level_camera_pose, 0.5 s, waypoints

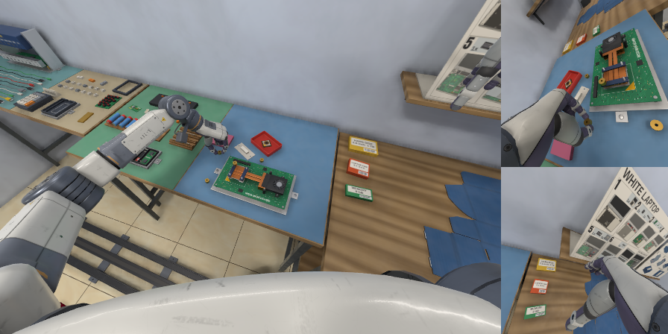R 416 198 325, 0 100 0, 73 0 68, 96, tips 15 -12 123, 21 106 124, 4 106 125, -13 107 122, -28 104 102. L -117 524 456, 0 100 0, -99 0 -17, 3, tips 16 -33 124, 16 -58 125, 7 -45 63, -10 -42 56, -22 -42 51. Base. Head -5 54. Camera 564, 0 81 59, 100 0 0
R604549331500600500573500568096t500500500i500500500m500500500r500500500l500500500 L471631364500600500401500483003t500500500i500500500m500500500r500500500l500500500 B500500500 E500500

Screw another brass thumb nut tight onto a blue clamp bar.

L471617362541591505419539456000t500490497i502510496r500501501l501500500
